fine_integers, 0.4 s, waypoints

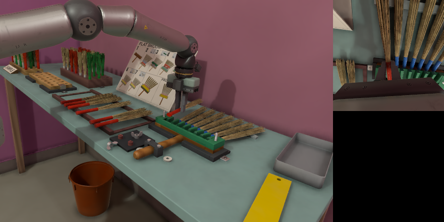R 680 327 76, 0 0 -100, 77 -64 0, 12. Camera 513 -521 373, 13 93 -34, 99 -11 8
68018,32660,7582,28452,13319,-23,1243

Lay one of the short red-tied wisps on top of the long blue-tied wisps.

68004,32695,6770,28458,13319,-8,2
